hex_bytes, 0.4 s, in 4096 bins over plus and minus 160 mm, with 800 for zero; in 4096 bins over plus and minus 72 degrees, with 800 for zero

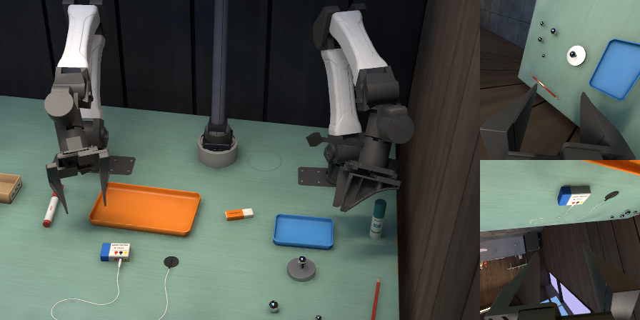R -299 1038 1172, 28 51 -81, 95 -2 31, 75. L 222 1011 1154, -22 80 -57, -5 57 82, 75. Camera 1158, 1 62 79, 100 -2 0

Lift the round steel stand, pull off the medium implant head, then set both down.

75CAF77E56A98B46E70009368918AD824847C40000
